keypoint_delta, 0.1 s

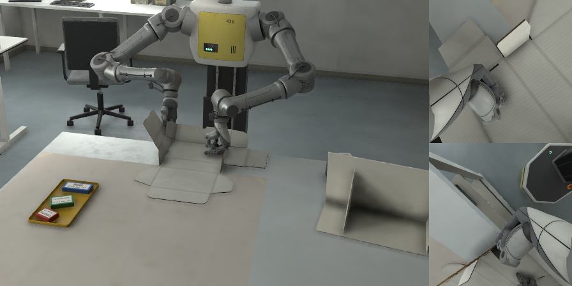R -181 922 2011, 0 35 -94, 1 94 35, 0, tips 23 48 87, 18 54 135, 7 47 80, -11 44 71. L 4 963 1888, -64 76 13, -74 -65 15, 0, tips 23 -48 87, 19 -47 133, 7 -47 80, -11 -43 71. Base. Camera 975, 1 44 90, 100 -3 0

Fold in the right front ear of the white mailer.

R517492497500498500500498500t500500500i501495498m500500500r500500500 L500504501500500500500500500t500500500i498489503m500500501r500500500 B500500500
